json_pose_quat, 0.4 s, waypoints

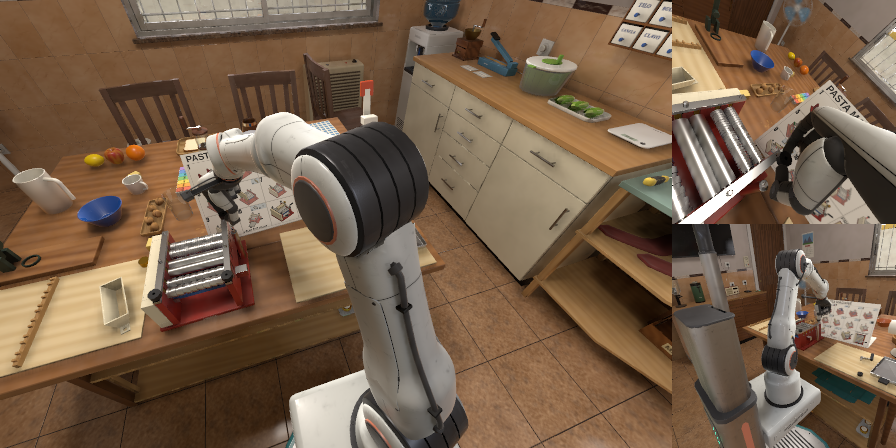R 665 263 157, -2 -3 -100, 88 48 -3, 9, tips 25 45 154, 25 87 156, 9 64 89, -14 60 79, -31 60 72. Base. Head -18 46. Camera 19 133 725, 66 -21 -72, -30 -95 0
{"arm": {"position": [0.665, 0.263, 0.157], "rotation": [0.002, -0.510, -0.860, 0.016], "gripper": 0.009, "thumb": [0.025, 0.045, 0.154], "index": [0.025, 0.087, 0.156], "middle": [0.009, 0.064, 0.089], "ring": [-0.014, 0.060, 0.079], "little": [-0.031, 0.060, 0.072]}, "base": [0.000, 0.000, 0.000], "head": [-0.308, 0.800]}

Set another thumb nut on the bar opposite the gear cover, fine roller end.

{"arm": {"position": [0.682, 0.277, 0.158], "rotation": [-0.005, -0.487, -0.874, -0.001], "gripper": 0.000, "thumb": [0.025, 0.052, 0.151], "index": [0.026, 0.080, 0.152], "ring": [-0.015, 0.060, 0.080]}, "base": [0.000, 0.000, 0.001], "head": [-0.306, 0.801]}
